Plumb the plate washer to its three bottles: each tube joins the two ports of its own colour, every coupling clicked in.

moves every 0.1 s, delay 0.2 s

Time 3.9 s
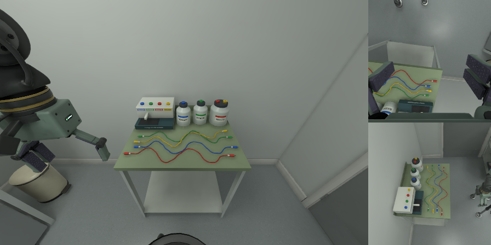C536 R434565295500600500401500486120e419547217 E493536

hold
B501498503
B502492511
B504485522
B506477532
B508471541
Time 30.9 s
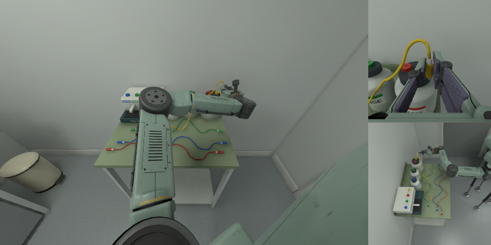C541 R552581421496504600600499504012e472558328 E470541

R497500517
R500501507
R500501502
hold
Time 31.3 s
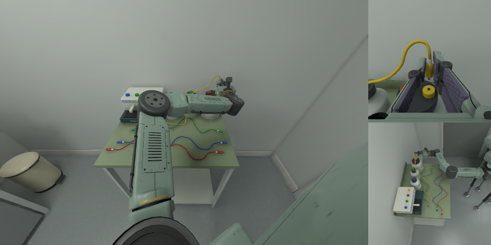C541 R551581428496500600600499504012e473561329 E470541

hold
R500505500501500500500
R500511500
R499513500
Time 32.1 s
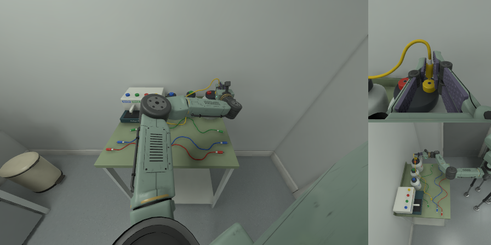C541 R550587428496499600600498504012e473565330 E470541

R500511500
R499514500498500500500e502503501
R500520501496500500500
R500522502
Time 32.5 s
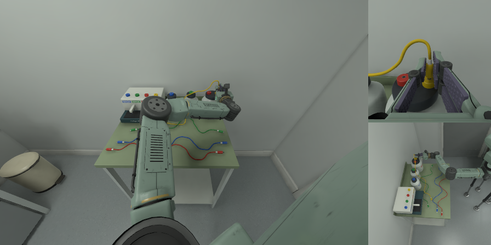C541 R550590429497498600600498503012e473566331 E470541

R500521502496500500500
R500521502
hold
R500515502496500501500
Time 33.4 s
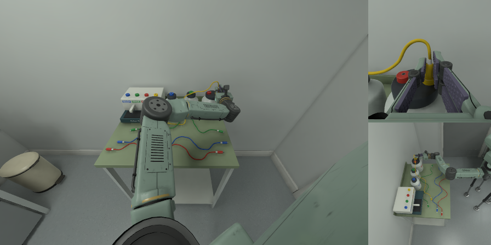C541 R550590428497498600600498503012e473566331 E470541

R500497500
hold
hold
R500500500
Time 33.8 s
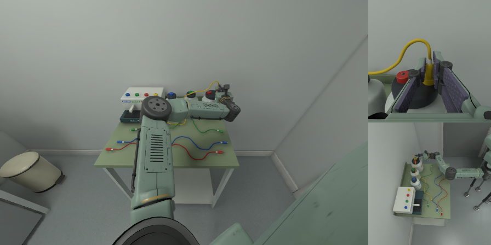C541 R550590428497499600600498503012e473566330 E470541

hold
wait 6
R500500500500500500514
hold
hold
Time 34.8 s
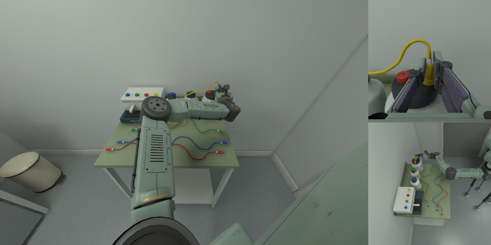C541 R550590428497499600600498503013e473566331 E470541

hold
hold
hold
R500500498
R500498493
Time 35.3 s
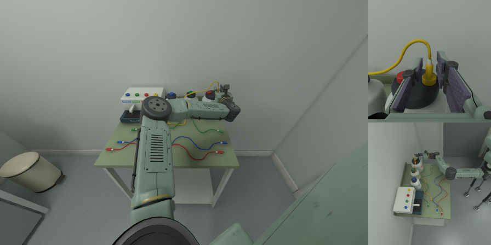C541 R550590428497499600600498503026e473566331 E470541

R500497486
R497496475501504500500
R494496468501510500500
R489495468500518500500
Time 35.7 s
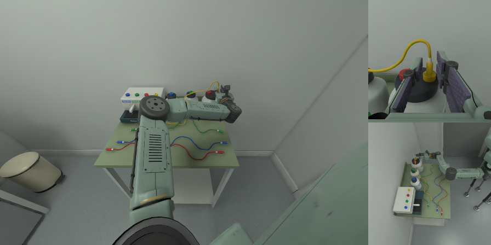C541 R550589422499499600600498500026e469565329 E470541

R485496472499525501500
R480497474498528501500
R477498475498528501500e436492459
R472499476497528502500e438499454
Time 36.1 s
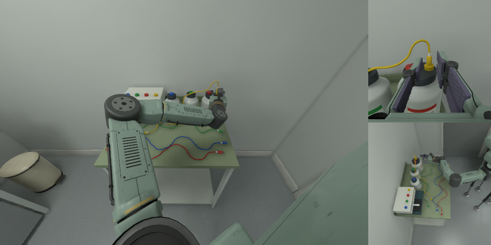C541 R544588409532500595595498468026e445559318 E470541

R466500477495527504500e442510452
R459502478493525505500
R455503479492523507500
R451505481492521510500
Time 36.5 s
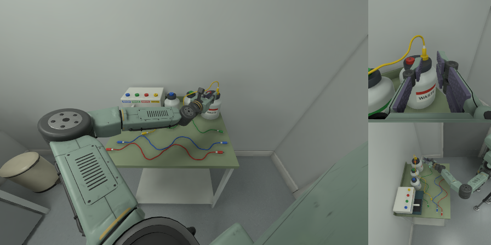C541 R530587399565509575576499435026e421562298 E470541

R449507484491518512500
R447508486490515514500
R447509487490513516500
R447510488489511517500
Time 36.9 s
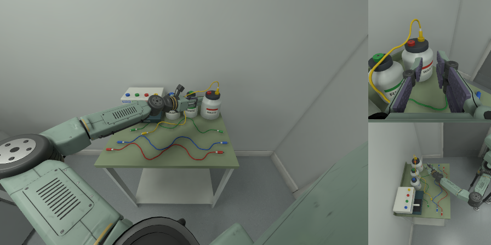C541 R508590391579530553556500417026e410563283 E470541

R448512490489509518500
R448513492490507520500
R450514493490505522500e509479501
R450516494489504523500e507490506
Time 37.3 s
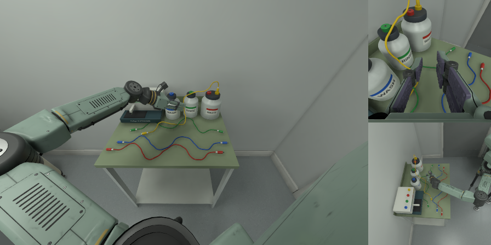C541 R486595386574557536544500410026e411554279 E470541

R451518495489503523500e505500510
R453519496490503524500e505504513
R454521496490502525500e506504515
R457523497490501525500e508502516
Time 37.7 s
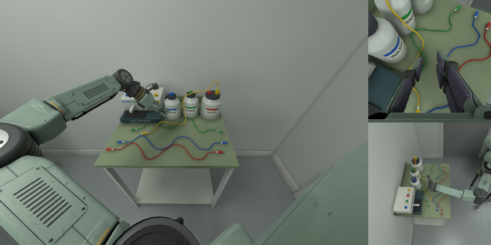C541 R465602383551583522539500408026e413553282 E470541

R459526497490500525500e510500518
R464529498490500524500e513497519
R468531498491500523500e511504520
R476532499493500518500e507510516
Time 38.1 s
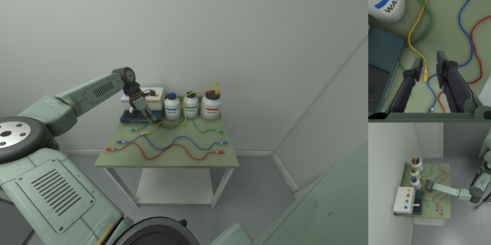C541 R448614382519598508538500407026e417553289 E470541

R485529500495500511500
R492522500498500506500
R497513500
R499506500
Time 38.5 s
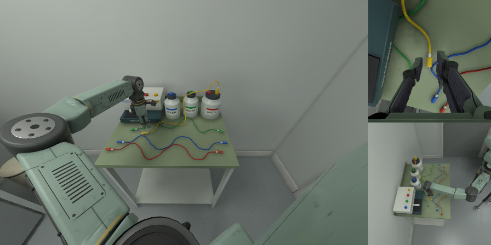C541 R440625382501600500538500407026e419557294 E470541

R500502500
hold
hold
R499506499499501500500
R498514498499502500500
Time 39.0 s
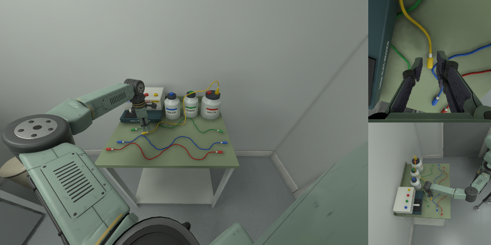C541 R440627382500600500538500407026e419557294 E470541

R498521498500502500500
R499523498
R500519499
R500511500
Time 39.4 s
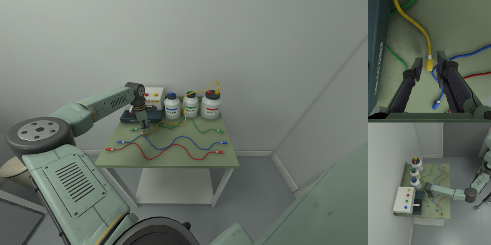C541 R439634381500600500536500407026e418561294 E470541

R500506500
R500506501500500499474
hold
hold
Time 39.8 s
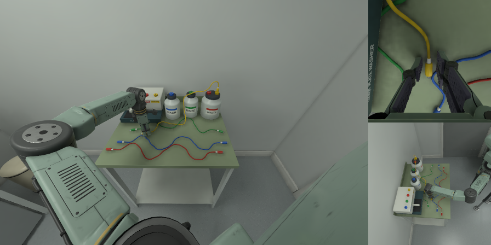C541 R439637381500600499536500407026e417562295 E470541

hold
hold
hold
hold
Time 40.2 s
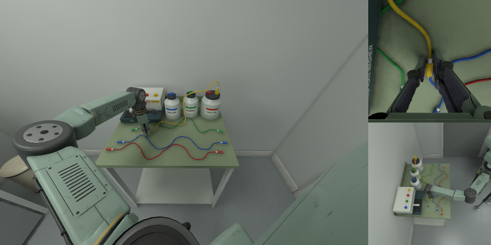C541 R439637381500600499536499407014e418562295 E470541

hold
hold
hold
hold
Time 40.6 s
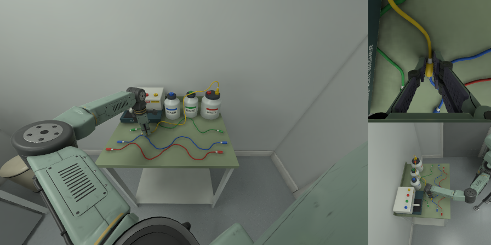C541 R439637381500600499536499407013e418562295 E470541

hold
R499499501
R499490502501500499500
R501477503503500493500
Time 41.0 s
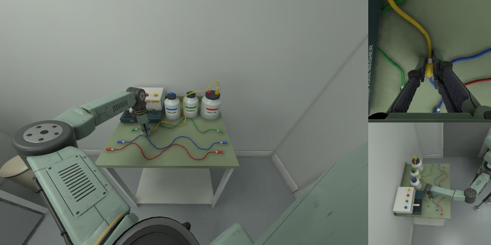C541 R439636381501600499536499407013e418562294 E470541

R502467505506499485500
R502464508509496478500
R503466510510494475500
R503469512511493474500
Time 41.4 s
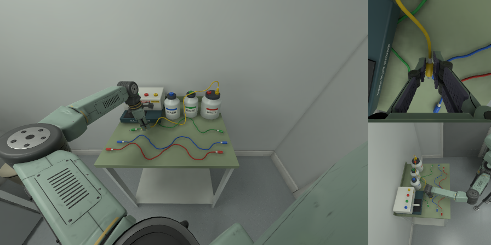C541 R440624383520598508538500408013e414563289 E470541

R503470514512492474500
R503473515513491475500
R503475516514490476500
R503476517515488476500
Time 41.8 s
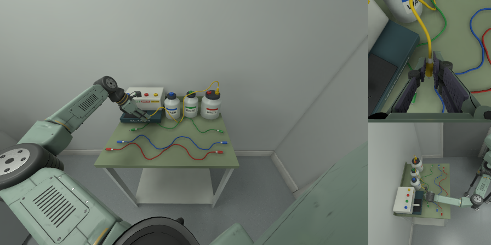C541 R442609390555577532550500414013e408572282 E470541

R503477518515487477500
R503479519516486479500
R502480521517485480500
R502481522517484482500e498532486
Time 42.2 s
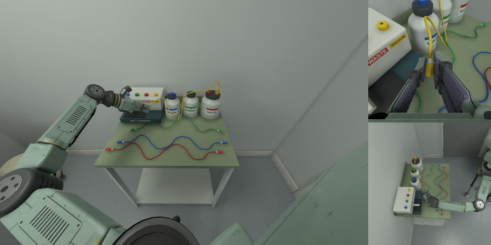C541 R443600397566550556565499424013e404587274 E470541

R502482525517482484500e501531490
R503484529517480486500e503527495
R504486533516479488500
R505489539515478491500
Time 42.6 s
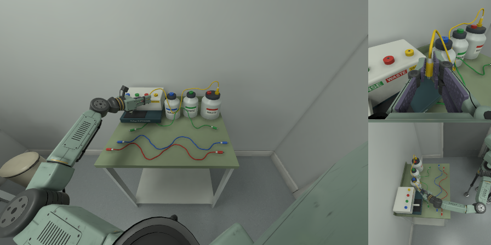C541 R443592410553513584585498447013e404600270 E470541

R507492541512479494500
R509496539508484497500
R509499535504491499500
R506501526501496500500
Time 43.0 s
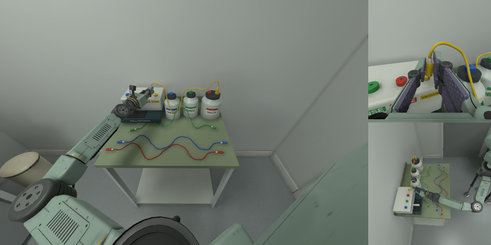C541 R446589425531496595595498468013e406593279 E470541

R504503516
R502502508
hold
hold
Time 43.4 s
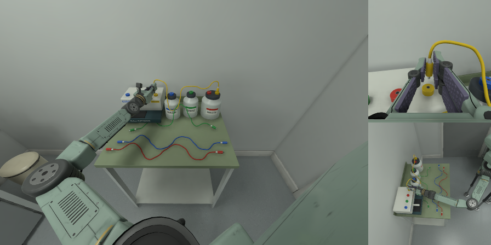C541 R448589433528495596596498472013e410591286 E470541

R501500500
hold
R500505501500499500500
R500509502
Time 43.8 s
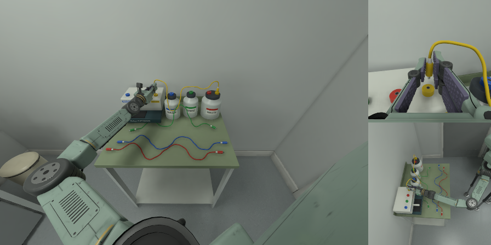C541 R448590433528495596596498472013e410591286 E470541

R500510502500499499500
R500510501
R500509500
R500507500
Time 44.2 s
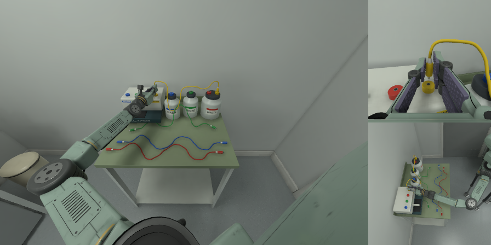C541 R448594434527495596596497473013e410593287 E470541

R499508500
R500511500499500501500
R500515500498500501500
R500520501496501501500
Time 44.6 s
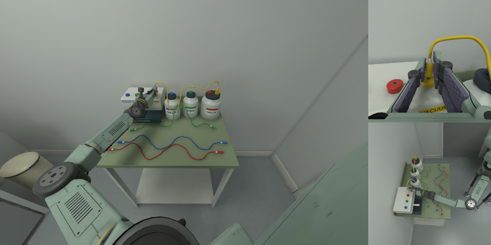C541 R448596434527495596596498473013e411597287 E470541

R501523502
R501525502495500500500
hold
hold
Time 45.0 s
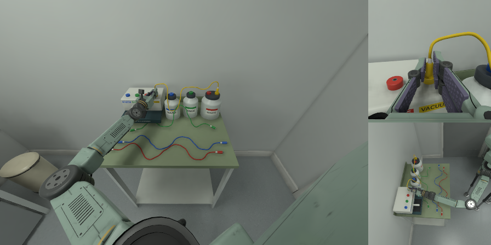C541 R447598434526494596596498473013e411601288 E470541

R501516502495501501500
R501510501497501501500
R501505501498501500500
R501501501499501500500
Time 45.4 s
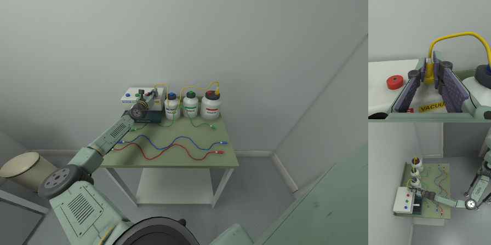C541 R447598434527494596596498473013e411600287 E470541

R501499501
R501498500
R501498500500500500500
hold
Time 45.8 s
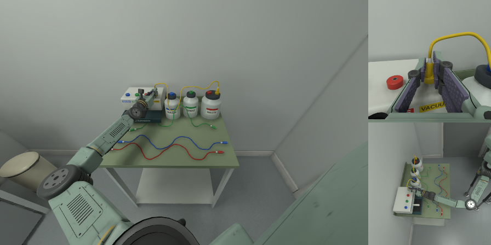C541 R447598434527495596596497473013e411599286 E470541

hold
R501498500500500500513
hold
hold
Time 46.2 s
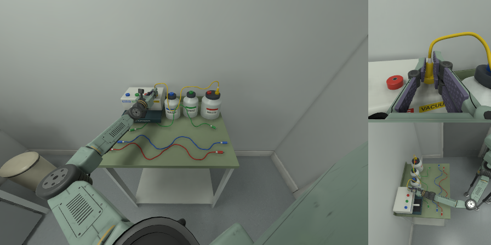C541 R448597434527495596596497473015e411598286 E470541

hold
hold
hold
R499500497
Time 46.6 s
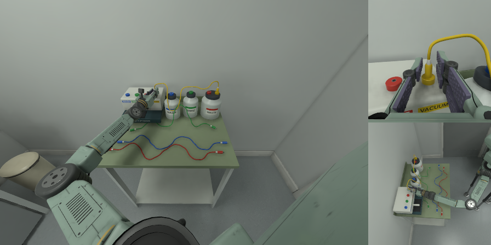C541 R448597434527495596596497473026e411598287 E470541

R497500491
R497497482501498500500
R498495472501493500500e484453480
R501493468500487500500e490434483
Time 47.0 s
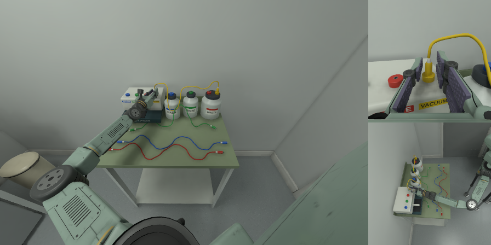C541 R447596428525494597597497475026e409594283 E470541

R503496472498481500500e502434497
R508498476497476500500e512442510
R515498477496473501500
R522497477495472500500
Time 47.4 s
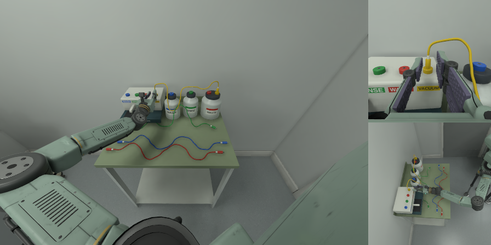C541 R449594415494496600600497505026e408568280 E470541

R530497479493473499500
R537499480490474498500
R542500483488477496500
R547501485486480493500
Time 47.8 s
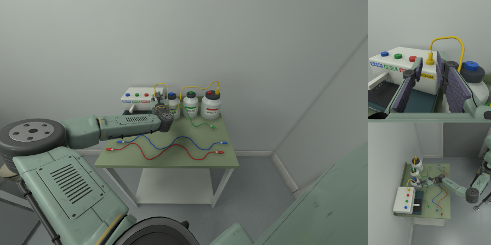C541 R463594406457509590590498543026e420557296 E470541

R552502487484482491500
R553505489484486489500e548501538
R554507491483489487500e546500531
R552507492482491485500e542504526
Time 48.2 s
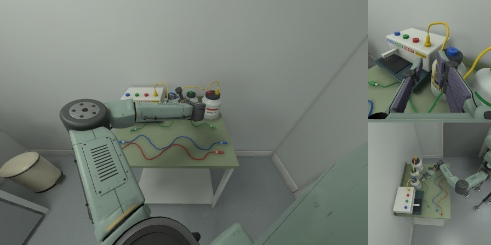C541 R482595401441532574578499562026e439557314 E470541

R552509493482493483500
R550511495482495483500e537504518
R547514496482496483500e535501514
R546514497482497482500e531502511
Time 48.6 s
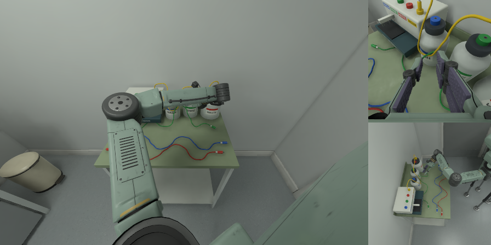C541 R504599398445563555571500571026e457559324 E470541

R545516497482498480500e527509511
R543518498482499480500e525508509
R539520498482500481500e522509507
R538523499482500480500e520518508
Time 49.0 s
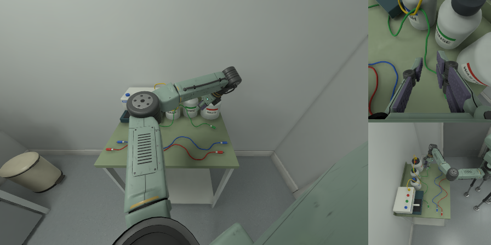C541 R526607397468591528568501574026e470561329 E470541

R534527499483499480500e516526508
R529530499484500482500e513527506
R521531500488500487500
R513527500493500492500
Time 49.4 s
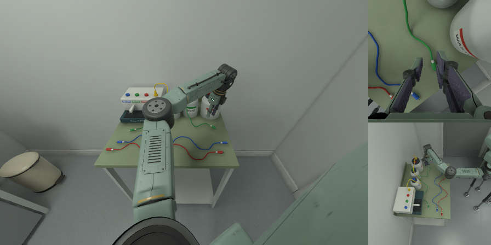C541 R539617396493600506567501574026e478571332 E470541

R506521500
R502513500
hold
hold
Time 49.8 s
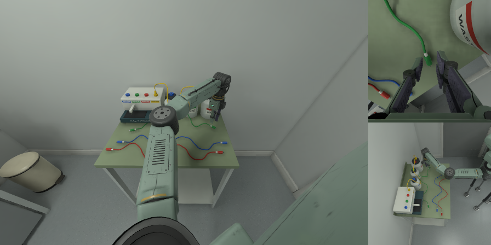C541 R543627396500600499567501574026e480578333 E470541

hold
R500502499502497501500
R500503498504493504500
R500504497505490507500
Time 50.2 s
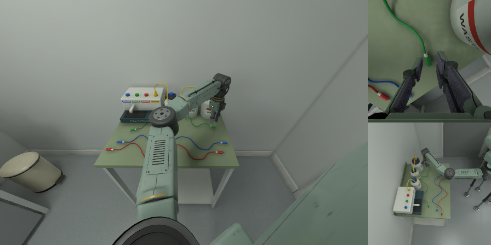C541 R543627396499600501566500575026e479578333 E470541

R500505497506487509500
R499506498507486509500
R499507498506487509500e509496500
R499513498504490507500e508498500
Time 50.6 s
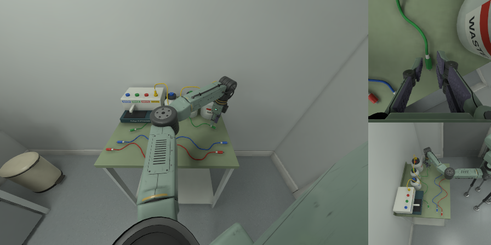C541 R542630395486599508551500586026e481577333 E470541

R498518499502495504500
R498516500
R499511501
hold
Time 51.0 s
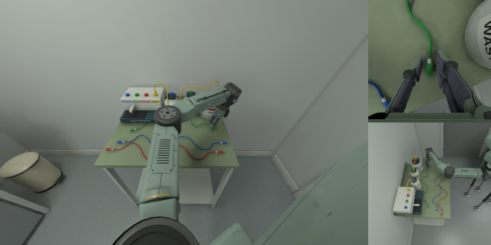C541 R542636394478597511543500590026e483578333 E470541

R500501500
R500501500500500500474
hold
hold
hold
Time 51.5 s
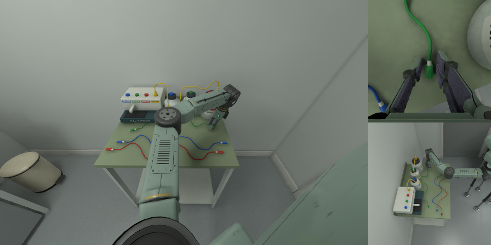C541 R542637395479597511543500590025e483578333 E470541

hold
hold
hold
hold
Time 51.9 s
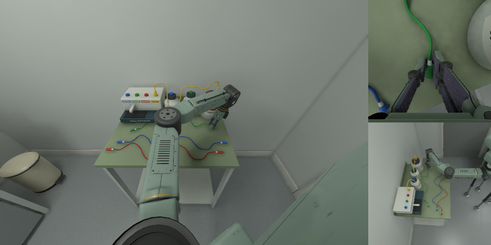C541 R542637395479597511543500590013e483579333 E470541

hold
hold
R500494500
R499485500500501501500
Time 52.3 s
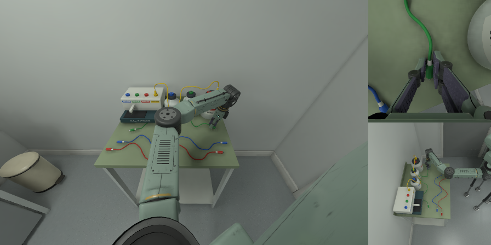C541 R542637395478597511543500590012e483579333 E470541

R497472502502504505500
R495463504505508509500
R492458506509513514500e503470496
R488457509512517517500e498467494
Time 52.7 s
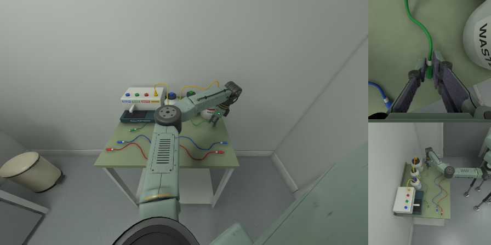C541 R541628395474596514547500588012e484573333 E470541

R485461510513517517500e493470493
R483464511514517517500e487472492
R483466511515518516500e482474491
R483469511516518514500e476475489
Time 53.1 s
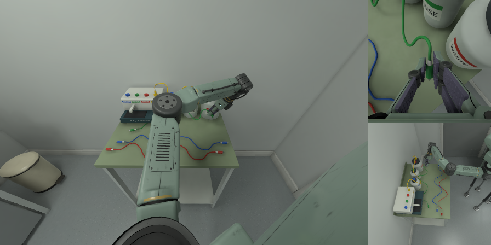C541 R534608400457580542570499571012e481559330 E470541

R481471512518518513500e470479488
R480473513519518512500e463494490
R479475514519518510500e457509492
R478476516520518509500e453514490
